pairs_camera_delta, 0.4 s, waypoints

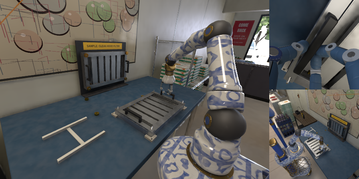R 243 26 913, 3 88 48, -66 38 -65, 8, tips 0 -17 147, 6 7 143, -7 7 143. Base. Camera 1301, 7 -92 -39

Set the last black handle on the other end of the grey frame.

position x=+1 y=-2 z=-1 grip=+17 thumb thumb_x=+0 thumb_y=-5 thumb_z=+0 index index_x=+13 index_y=+3 index_z=+4 middle middle_x=-13 middle_y=+3 middle_z=+4 | base forward=+0 left=+0 turn_left=+0.0
